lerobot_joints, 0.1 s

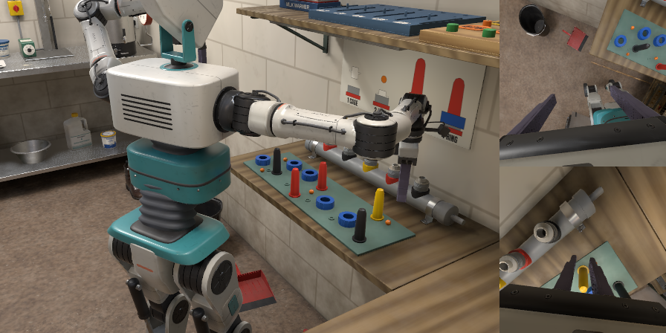R joints 76 97 -78 100 91 -87 78, 335 -555 89, 0 -1 -100, -97 -26 0, 30. L joints 145 47 -108 115 -48 97 -116, 328 196 324, 0 0 -100, 0 -100 0, 128. Torso joints 389. Base. Camera -879 -827 718, 76 49 -42, 54 -84 -1
{"right_j1.pos": 75.7, "right_j2.pos": 96.6, "right_j3.pos": -78.2, "right_j4.pos": 99.8, "right_j5.pos": 90.9, "right_j6.pos": -87.3, "right_j7.pos": 78.2, "right_grip.pos": 24, "left_j1.pos": 144.9, "left_j2.pos": 47.2, "left_j3.pos": -108.5, "left_j4.pos": 114.6, "left_j5.pos": -47.8, "left_j6.pos": 96.9, "left_j7.pos": -116.0, "left_grip.pos": 100, "t1.pos": 389.1, "forward.pos": 0.0, "left.pos": 0.0, "turn_left.pos": 0.0}

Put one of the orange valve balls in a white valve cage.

{"right_j1.pos": 76.8, "right_j2.pos": 102.6, "right_j3.pos": -85.3, "right_j4.pos": 107.4, "right_j5.pos": 90.0, "right_j6.pos": -81.4, "right_j7.pos": 91.3, "right_grip.pos": 24, "left_j1.pos": 144.8, "left_j2.pos": 47.3, "left_j3.pos": -108.6, "left_j4.pos": 114.8, "left_j5.pos": -47.9, "left_j6.pos": 96.7, "left_j7.pos": -116.0, "left_grip.pos": 100, "t1.pos": 390.8, "forward.pos": -0.3, "left.pos": 0.0, "turn_left.pos": 0.0}
